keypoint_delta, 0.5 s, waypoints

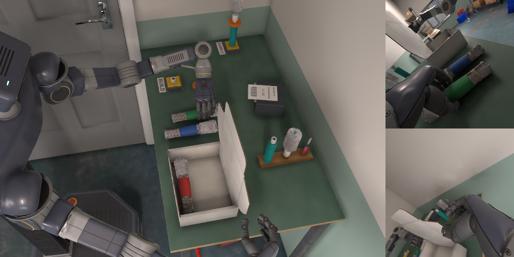R 162 929 353, -19 18 97, 98 0 19, 26, tips 15 26 124, 21 68 125, 4 67 126, -12 68 122, -28 70 109. L 30 1137 882, 1 97 -23, -5 23 97, 41, tips 15 -19 125, 21 -77 125, 4 -74 125, -12 -71 122, -28 -74 109. Base. Camera 1163, 0 82 58, 100 0 0

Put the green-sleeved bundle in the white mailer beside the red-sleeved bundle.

R500500500496500499505500501t500500500i500500500m500500500r500500500l500500500 L500500500501495481499504519t502471492i499518497m500510498r500504498l500505500 B500500500
